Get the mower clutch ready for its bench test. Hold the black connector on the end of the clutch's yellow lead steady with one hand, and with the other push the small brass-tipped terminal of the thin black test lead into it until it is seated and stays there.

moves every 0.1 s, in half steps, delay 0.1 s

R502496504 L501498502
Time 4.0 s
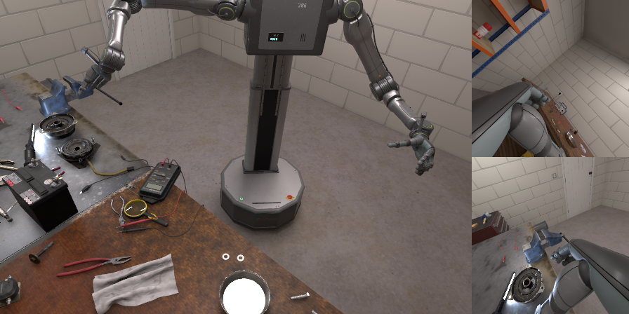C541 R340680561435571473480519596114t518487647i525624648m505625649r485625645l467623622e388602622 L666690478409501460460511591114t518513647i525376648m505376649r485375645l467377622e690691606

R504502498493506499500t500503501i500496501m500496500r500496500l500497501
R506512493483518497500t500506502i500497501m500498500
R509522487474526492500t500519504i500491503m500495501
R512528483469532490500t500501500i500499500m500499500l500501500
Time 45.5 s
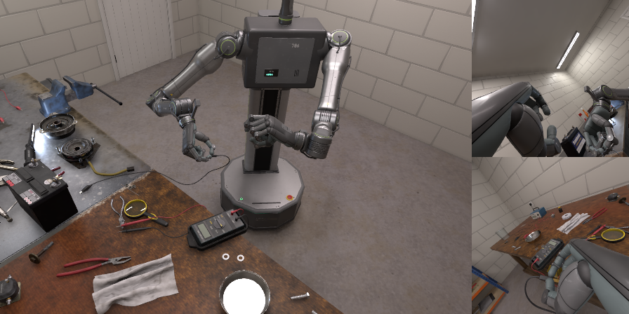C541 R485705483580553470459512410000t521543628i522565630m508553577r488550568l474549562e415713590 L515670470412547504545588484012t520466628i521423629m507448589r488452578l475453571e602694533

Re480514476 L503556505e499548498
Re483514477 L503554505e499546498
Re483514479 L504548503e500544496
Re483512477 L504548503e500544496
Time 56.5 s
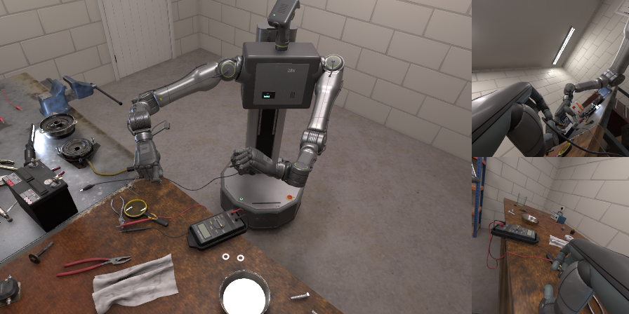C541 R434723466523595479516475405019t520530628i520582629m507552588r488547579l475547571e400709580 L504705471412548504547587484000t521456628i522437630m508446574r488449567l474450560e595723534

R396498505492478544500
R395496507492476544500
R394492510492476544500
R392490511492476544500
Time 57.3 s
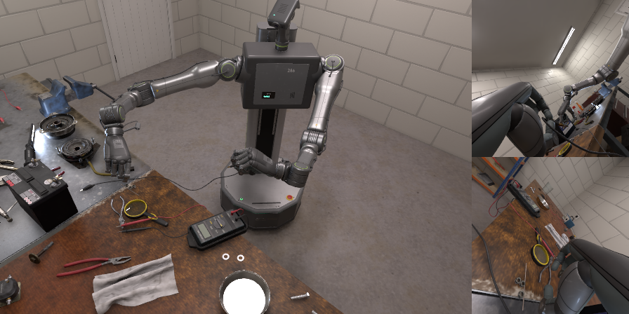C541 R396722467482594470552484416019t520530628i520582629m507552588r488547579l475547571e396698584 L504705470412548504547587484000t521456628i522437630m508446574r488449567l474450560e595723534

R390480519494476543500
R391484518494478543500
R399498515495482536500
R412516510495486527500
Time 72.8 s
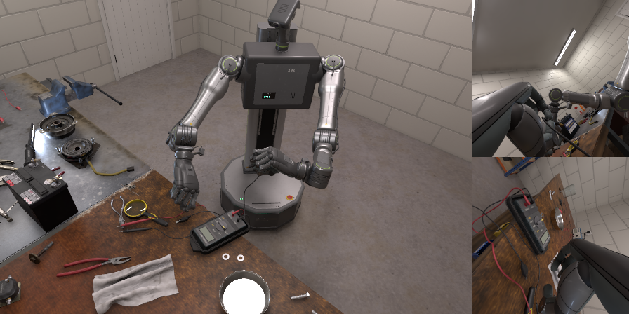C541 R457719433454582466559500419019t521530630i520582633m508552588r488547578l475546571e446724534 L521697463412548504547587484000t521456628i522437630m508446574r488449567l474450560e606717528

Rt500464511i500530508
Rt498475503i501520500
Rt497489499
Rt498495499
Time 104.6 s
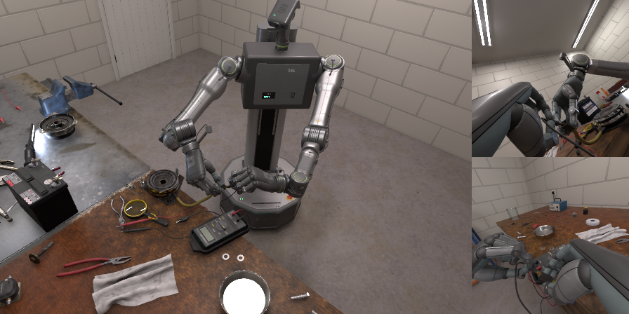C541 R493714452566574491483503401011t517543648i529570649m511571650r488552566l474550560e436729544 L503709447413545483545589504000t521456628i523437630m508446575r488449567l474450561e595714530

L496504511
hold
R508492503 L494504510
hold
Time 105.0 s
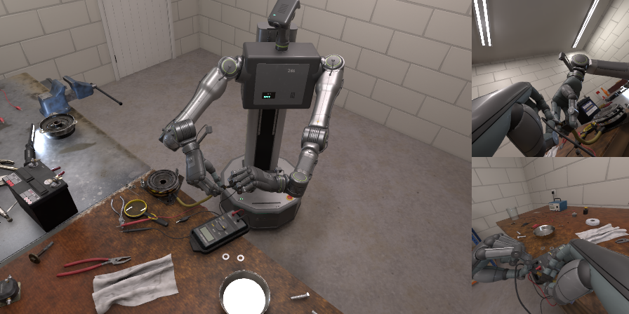C541 R493714452566574491483503402011t516542648i528570649m511571650r488552566l474550560e436729544 L503709447413545483545589504000t521455628i523437630m508446575r488449567l474450561e595715531

R510490502t508538482 L493504508
hold
hold
L494502510
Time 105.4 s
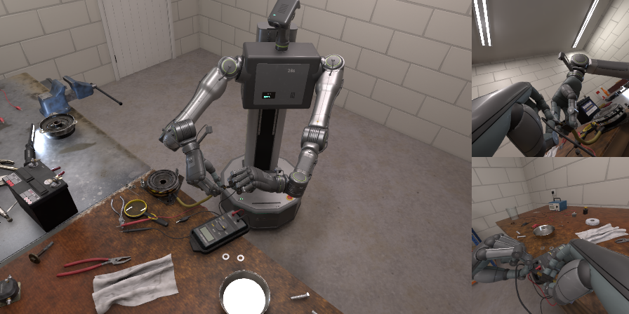C541 R493714452566575491483503402011t516542648i528570649m511571650r488552566l474550560e437729544 L502709447413545483545589504000t521456628i523437630m508446575r488449567l474450561e595715531

hold
hold
hold
hold
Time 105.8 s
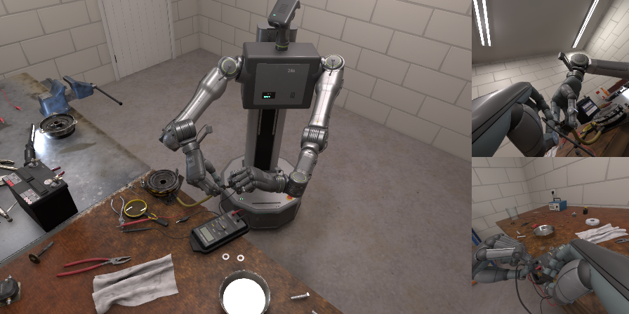C541 R493714452566575491483503402011t516542648i528570649m511571650r488552566l474550560e437729544 L502709448413545483545589504000t521456628i523437630m508446575r488449567l474450561e595715531

R510490502 L494504510
R512490501 L493506508
R514488502 L491506509
L489506510
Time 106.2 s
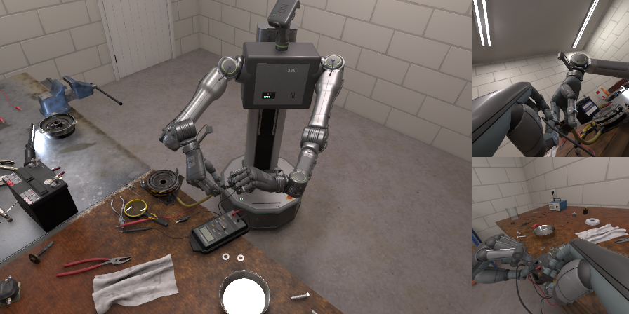C541 R493714452566575491483503402011t516542648i528570649m511571650r488552566l474550560e437729544 L502709448413545483545589504000t521456628i523437630m508446575r488449567l474450561e594715531

R516486501 L487508510
R516486501
R516484501 L485508511
R516486501 L487508510
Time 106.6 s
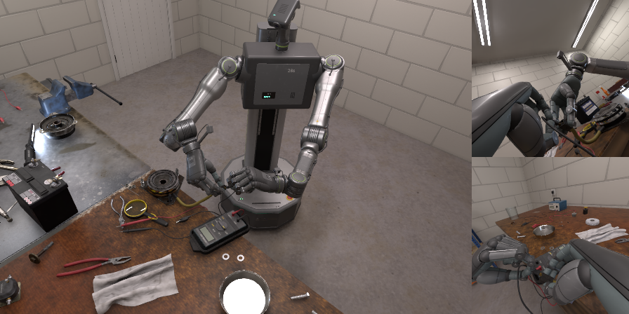C541 R494714452566575491482503402011t516542648i528570649m511571650r488552566l474550560e437729543 L502710447413545483545589504000t521455627i523437630m508446575r488449567l474450561e594715531

hold
Rt507538483
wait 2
L488506512
L485508511
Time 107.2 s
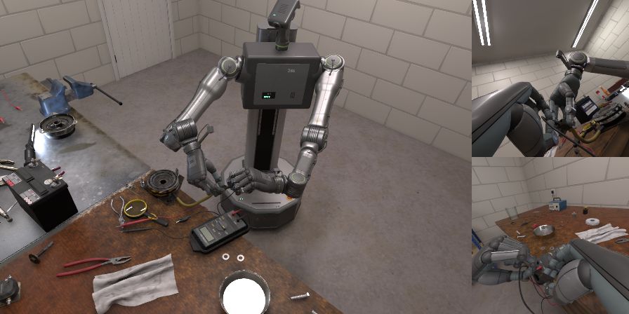C541 R494714452566575491482503402011t515542648i528570649m511571650r488552566l474550560e438729543 L501710447413545483545589504000t521455627i523436630m508446575r488449567l474450561e594714531

R516486501
R514486502 L485508511t503479489m500500499r500500499l500500499
hold
hold
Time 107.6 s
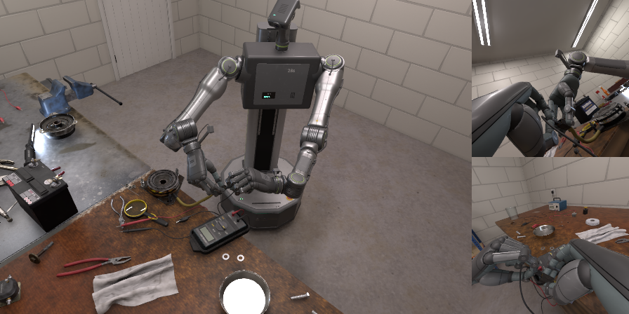C541 R494714452566575491482503402011t515542648i528570649m511571650r488552566l474550560e438729543 L501711447413545483545589504000t521455627i523436630m508446575r488449567l474450560e594714531

L488506512
hold
hold
hold
L490506511
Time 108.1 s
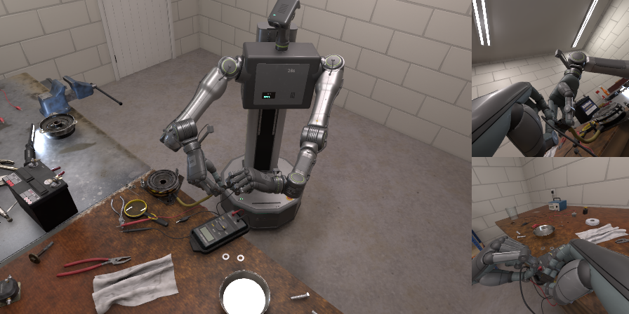C541 R494714452566575491482503402011t514542648i528570649m511571650r488552566l474550560e438729543 L501710447413545483545589504000t521455627i523436630m508446574r488449566l474450560e594714531

R512488503 L492504511
R512490503 L494504510
R511490504 L494502511
R508492503 L496500511
L498500510
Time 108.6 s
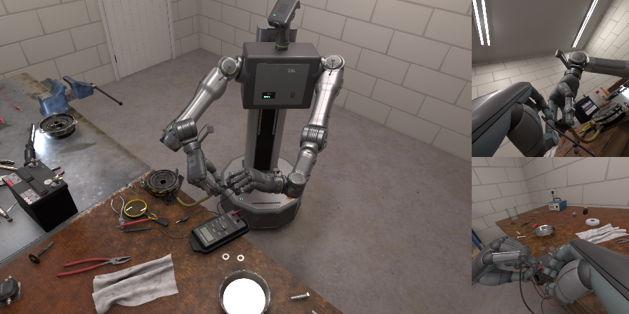C541 R494714452566575491482503402011t515542648i528570649m511571650r488552566l474550560e438729543 L501710448413545483545589504000t521455627i523436630m508446574r488449566l474450560e594714531

R506494504 L497498508
R504494503 L499498507
R504496503 L502498508
R502496504 L503496507
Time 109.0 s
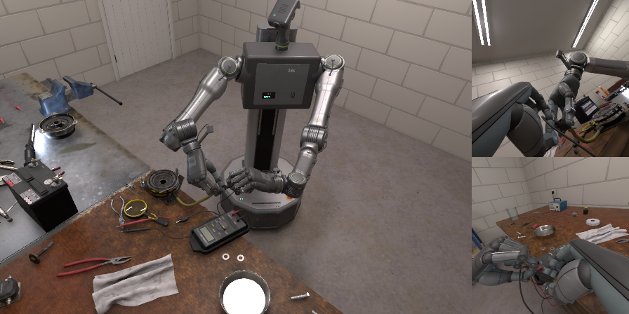C541 R494714452566574491483503402011t515542648i528570649m511571650r488552566l474550560e437729543 L501710448413545483545589504000t521455627i523436630m508446574r488449566l474450560e594715531

R502498504 L505496506
L505494506
Rt506538482
hold
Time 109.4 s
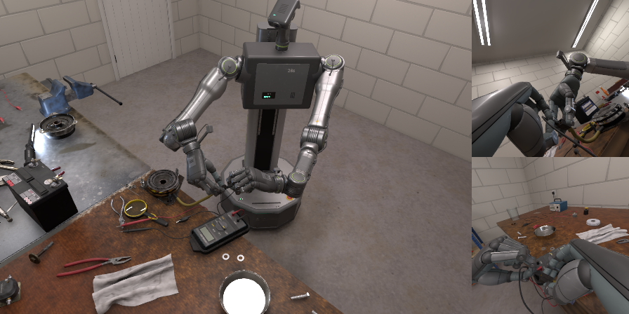C541 R494714452566574490483502401011t516542648i528570649m511571650r488552566l474550560e437729544 L501710448413545483545589504000t520455628i523436631m508446574r488449566l474450560e594715531

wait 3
Lt502489494i502512493
Lt500500499i500501500
Lt500501500i500499500
hold
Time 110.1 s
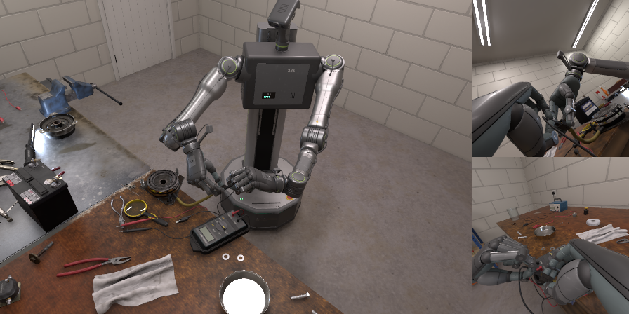C541 R494714452566574490483502401011t516542648i528570649m511571650r488552566l474550560e437729544 L501710448413545483545589504000t521456628i523436631m508446574r488449566l474450560e594715531

Lt500501500i500499500
Li500499500
Lt500505499i499495499m500500501r500500501l500500501
Lt500508500i498489498m500501506r500501502l500501502
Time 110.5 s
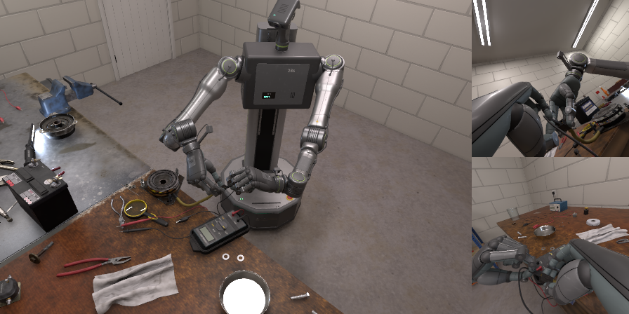C541 R494714452566574491483502401010t515543648i528570649m511571650r488552566l474550560e437729544 L501710448413545483545589504000t521457628i523434631m508446574r488449566l474450560e594715531

Lt500510500i498488498m500501507r500502507l501502506
Lt499510501i498489500m500500507r500502505l501503507
Li499494500m500500507r500503505
Lt500502500i500498500m500501506r500502504l500500503
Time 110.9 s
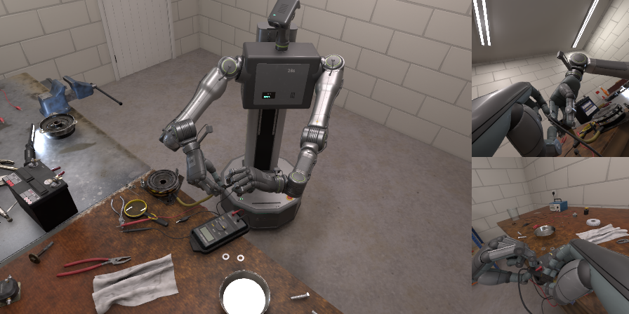C541 R494714452566574490483502401010t515543648i528569649m511571650r488552566l474550560e437729544 L501710448413545483545589504017t520469628i520420630m508447582r488451573l474453567e594715531

Lm500501505l501500502
Lr500500503l501500502
hold
Lr500499502l500500502
hold
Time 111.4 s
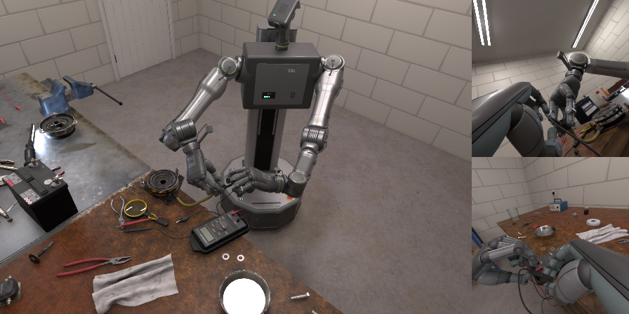C541 R494714452566574490483502401010t515543648i528569649m511571650r488552566l474550560e437729544 L501710448413545483545589504018t520469628i520419629m508448588r488453578l475453571e594715531

hold
hold
hold
L503496507
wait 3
L528484498t500502500i500498500
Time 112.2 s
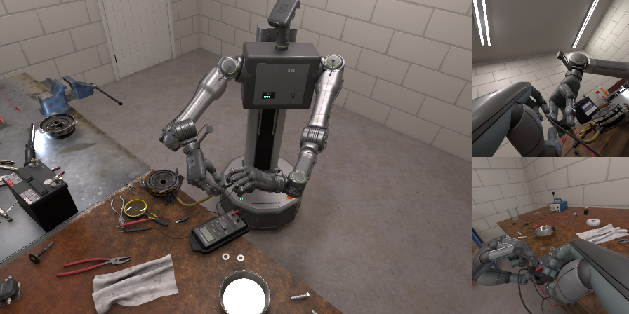C541 R494714452566574490483502401010t515543648i528569649m511571650r488552566l474550560e437729544 L502710448413545483545589504018t520469628i520419629m508448588r488452578l474453571e594716531

L551472491t499505500i499495500
L574462483t498509502i498492502
L579460480t498510508i498490508
L577460481t496508509i498491509
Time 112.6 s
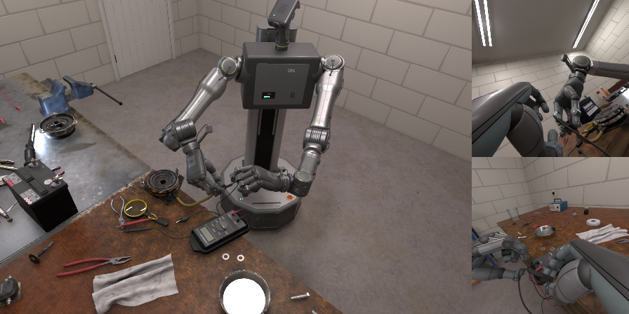C541 R494714452566574490483502401010t515543648i528569649m511571650r488552566l474550560e437729544 L508707446413545483545589504025t519474628i519414630m508448588r488452578l474453571e598716530

L576458482t499505506
L576458482t500502503
L574460483
L554472488
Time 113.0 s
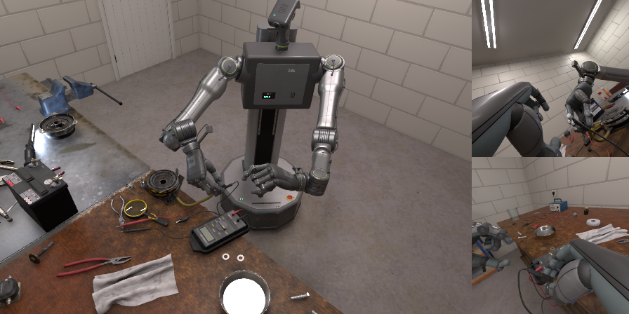C541 R494714452566574490483502401010t515543648i528569649m511571650r488552566l474550560e437729544 L520700442413545483545589505038t517483637i517405639m508448588r488452578l474453571e606714527

Rm495478489
hold
R499498503
hold
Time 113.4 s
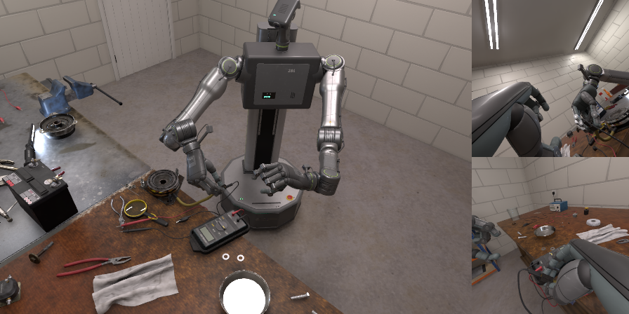C541 R494714452566574490483502401010t515542648i528569649m512571650r488552566l474550560e437729544 L527697440413545483545589504038t518483638i517405639m508448588r488452578l474453571e610712525

hold
hold
R502504508492492511500 L537514494511496504500
R500510513485484520500 L572530484520490510500
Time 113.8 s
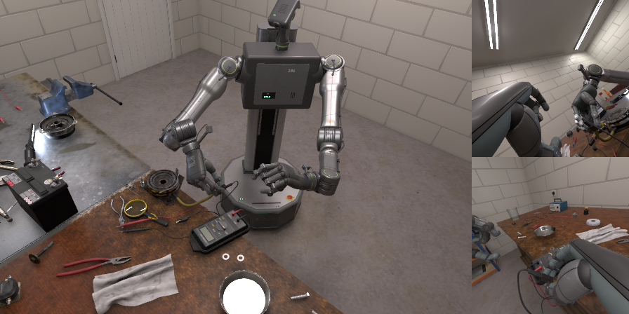C541 R494714452566574490483502401010t514542648i529569649m512571650r488552566l474550560e436729544 L527697440412545483545589505038t518483638i517405639m508448588r488452578l474453571e610712525

R497516517481478529500 L603544476528486513500
R499518516480474532500 L612548476529484515500
R497518517478474533500 L611548478529484515500
R496518520477474531500t509538483i497484494m493477488 L610550484527484516500
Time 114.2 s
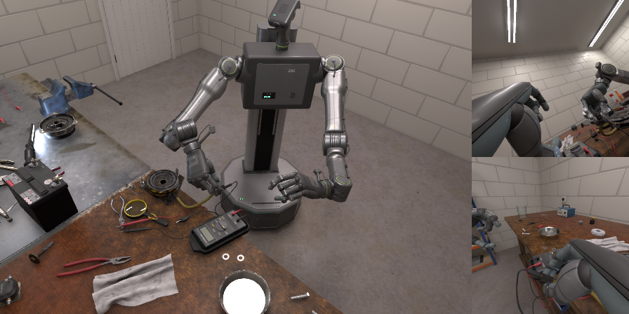C541 R493717454555583490497490401010t514543648i529569649m513571650r488552566l474550560e436731546 L542704436411542483538590521038t518483638i517405639m508448588r488452578l474453571e618719527

R496518520477474531500 L611552487527486516500
R495518518477474531500 L611554492527486514500
R497518517478474533500t507538482i496481492m506483491 L612554494527486514500
R497518517478476533500 L610554499527486514500
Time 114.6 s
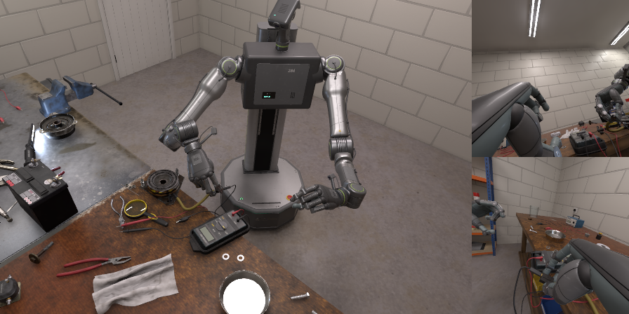C541 R491721456541590485514477404009t516542648i529570649m500567648r488552566l474550560e435733548 L560713433409537482528588539038t518483638i517405639m508448588r488452578l474453571e628728531

R498516519477476531500 L610554504527486516500
R498516519477474531500t506532487i497485495m502483492 L610554508527486516500
R498518519479474530500t506528490i497488496m501485493 L612554512527486516500
R498518519480474532500t506528489i497487495 L611554516526486517500
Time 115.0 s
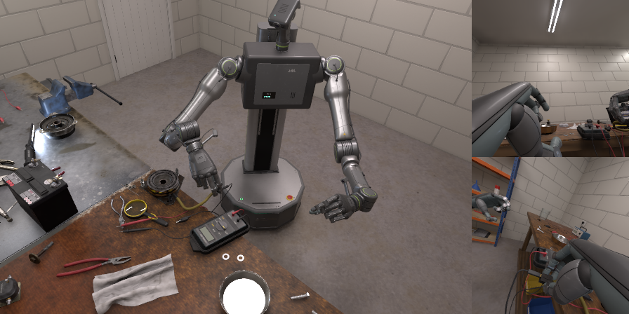C541 R490725459527594478533469411009t515543648i529569649m507571651r488552566l474550560e434736551 L579722433407532480517582554038t518483638i517405639m508448588r488452578l474453571e638738538

R498518519478474533500m500483492 L610554519526488517500
R496520520478474533500 L603552522523488516500
R496520520477474531500 L573534519517492512500
R496520520477476531500 L539518513
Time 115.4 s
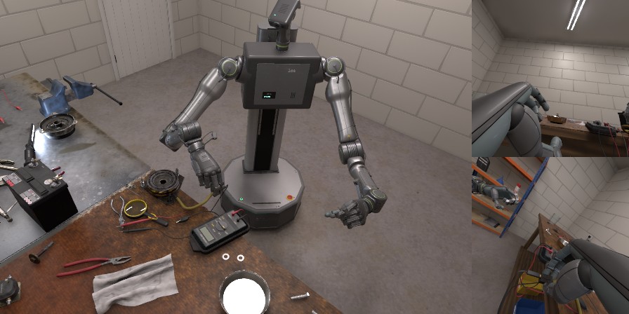C541 R488728461514594469552466421010t515543648i529569649m508571651r488552566l474550560e434738554 L597731436406527477505575566038t518483638i517405639m508448588r488452578l474453571e648746546

R496522520477476531500
R495522518478474533500
R495524518478474533500
R496526520478474533500
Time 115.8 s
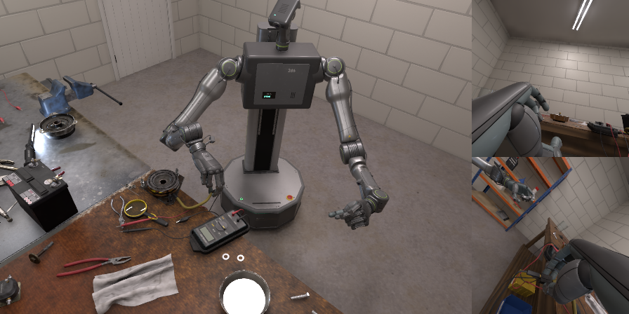C541 R487732463503591459566467433010t516543648i529569649m508571651r488552566l474550560e433742559 L599733437406525476503573568038t518483638i517405639m508448588r488452578l474453571e651748548

R495530522479474530500
R495534522479474530500
R494538520479474530500
R493544519479476530500
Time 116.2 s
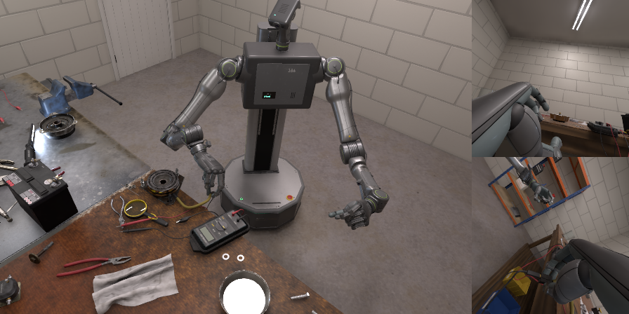C541 R485737466494584446582474450010t516543648i529569649m508571651r488552566l474550560e432746564 L599733437406525476503573568038t518483638i517405639m508448588r488452578l474453571e651748548

R494548516484482523500
R497552512488488517500
R500554509
R502552504
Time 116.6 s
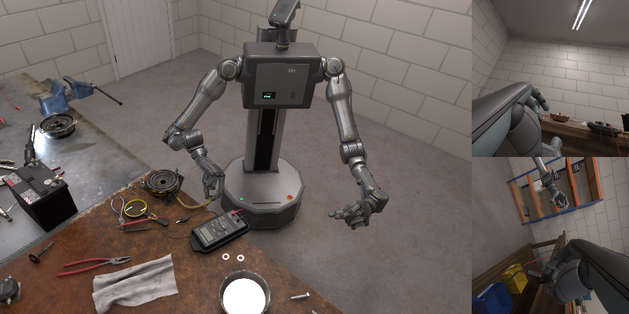C541 R484745468489577437590481461010t516543648i529569649m508571651r488552566l474550560e433751571 L599733437406525476503573568038t518483638i517405639m508448588r488452578l474453571e651748548

R502536504
Rt505531488i497486495m498482491
Rt506534485i496485494m498480490
Rt507538483i496483493m498479489
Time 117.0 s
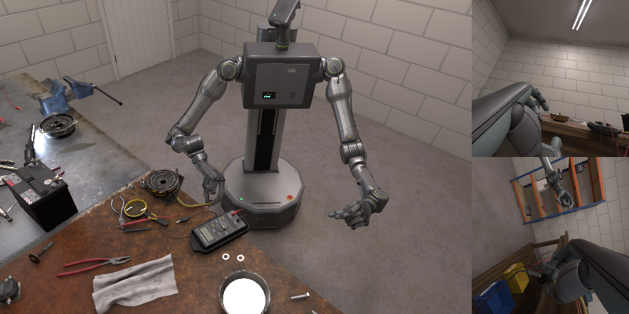C541 R484751468489577437590481461010t516542648i529569649m508571651r488552566l474550560e435756575 L599733437406525476503573568038t518483638i517405639m508448588r488452578l474453571e651748548

Rt507537483
Rt505529489i497487496m499483492
hold
hold
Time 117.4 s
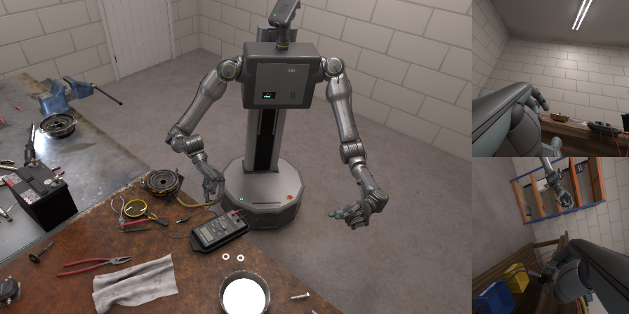C541 R484751468489577437590481461010t515542648i529569649m508571651r488552566l474550560e435756575 L599733437406525476503573568038t518483638i517405639m508448588r488452578l474453571e651748548

R500496500i497487495 L500498500
Rt506532487i497486494m499482491
Rt505530489i497487495m499483492 L500498500
Rt505530488
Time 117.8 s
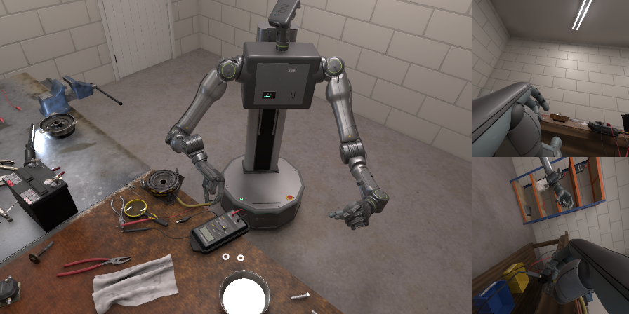C541 R484751468489577437590481461010t515542648i529568649m508571651r488552566l474550560e435756574 L599733436406525476503573568038t518483638i517405639m508448588r488452578l474453571e651748548

R503498501
hold
hold
hold
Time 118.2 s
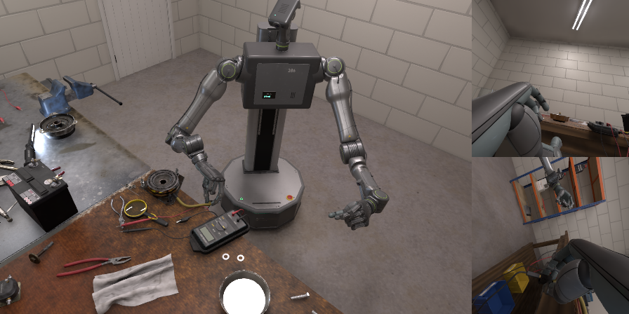C541 R484751468489577437590481461010t515542648i529568649m508571651r488552566l474550560e435756574 L599733436406525476503573568038t518483638i517405639m508448588r488452578l474453571e651747548

Rt505527490i497490496m498485493r500499501l500500501
Rt504512495i498498498m499494496r500498505l501498504
Rt503496499i499508500m500505498r500497509l501497508
Rt502490500i500510500m500509499r500497509l501498505
Rt502489500i500510500m500509499r500500503
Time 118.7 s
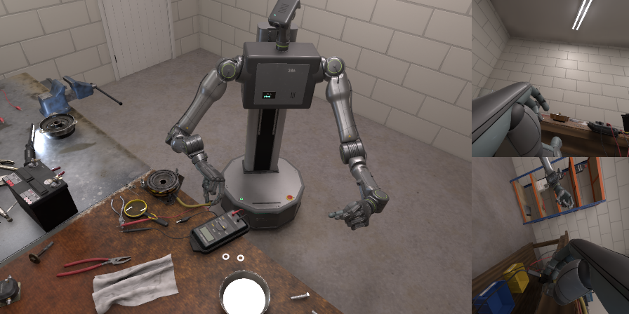C541 R484751468489577437590481461013t517541648i528571649m508573650r488549571l474548564e435756574 L599733436406525476503573568038t518483638i517405639m508448588r488452578l474453571e651747548

Ri500505500m500505500r500500503l500500502
Rt500498500m500501500
hold
Ri500499500r500500502l501500502
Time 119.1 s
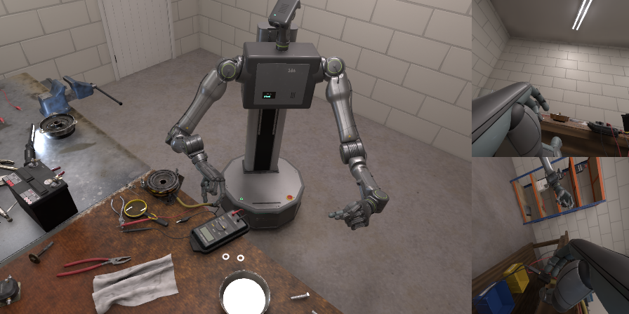C541 R484751468489577437590481461032t518531648i528580649m508581649r488548577l474547568e435756574 L599733436406525476503573568038t518483638i517405639m508448588r488452578l474453571e651747548

hold
hold
Rl500500501
R500494504
